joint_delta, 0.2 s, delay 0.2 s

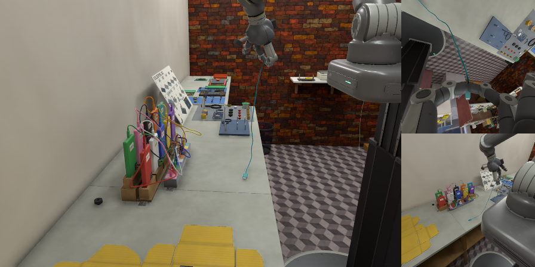R joints 98 46 89 131 147 -108 -46, 318 -275 1176, -31 -38 -87, 33 -90 27, 0, tips 0 -12 158, 30 123 159, 0 8 161, -30 121 161. Torso joints 926. Base. Camera 583 951 1338, 0 -94 -34, -100 1 -1

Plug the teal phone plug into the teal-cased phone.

R456537345419423443510500t500510494i500503497m500482488r500500500 B500500500
